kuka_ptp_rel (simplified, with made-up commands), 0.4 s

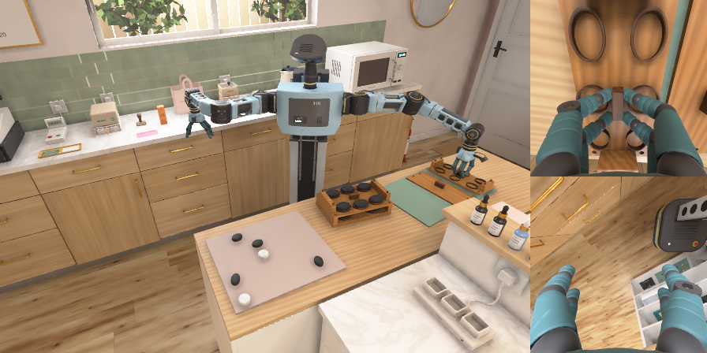R joints 98 26 84 116 83 89 -52, 78 -590 182, 0 0 -100, 0 100 0, 112, tips 19 -66 131, 19 66 131, -19 66 131, -19 -66 131. L joints 96 112 -114 57 -82 74 -108, 135 759 47, 0 0 -100, 62 -79 0, 10, tips 19 12 130, 19 -14 131, -19 -14 130, -19 12 130. Torso joints 681. Base. Camera 1592 36 916, -83 -15 -54, -15 99 -4

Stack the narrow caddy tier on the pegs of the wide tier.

R: PTP_REL {A1 0.00, A2 -0.06, A3 -0.04, A4 0.07, A5 -0.01, A6 0.01, A7 -0.02}
L: PTP_REL {A1 -4.96, A2 3.87, A3 11.10, A4 6.76, A5 -2.99, A6 5.95, A7 11.88}
L: GRIP(0.0)
